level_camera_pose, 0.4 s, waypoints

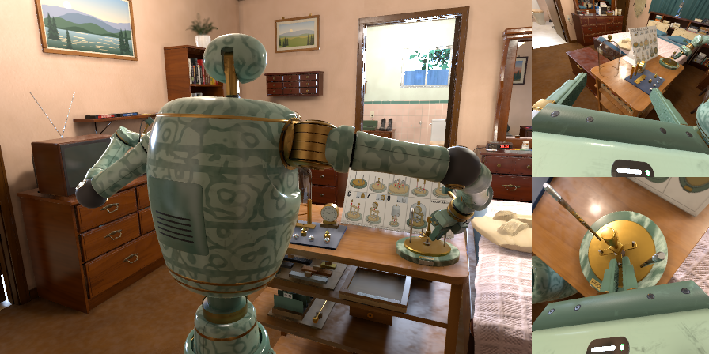R 539 463 1084, -21 82 54, 93 0 36, 9. L -338 205 1385, 92 26 29, 27 11 -96, 110. Base. Camera 537, -1 23 97, 100 2 0
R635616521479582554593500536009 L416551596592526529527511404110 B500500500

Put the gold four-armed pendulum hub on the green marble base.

R634617521479582554593500536000
